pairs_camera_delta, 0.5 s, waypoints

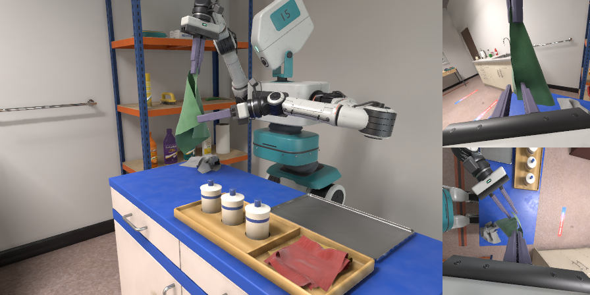R -89 -265 1112, -13 99 11, -82 -5 -57, 2. L -65 -100 1109, -95 17 25, 23 -15 96, 26. Base. Camera 404, -1 -97 -24

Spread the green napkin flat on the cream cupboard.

R: position x=+0 y=+0 z=+0 rotation rx=+0.0 ry=+0.1 rz=+0.0 grip=-2 | L: position x=+0 y=+0 z=+0 grip=-26 | base forward=+0 left=+0 turn_left=+0.0
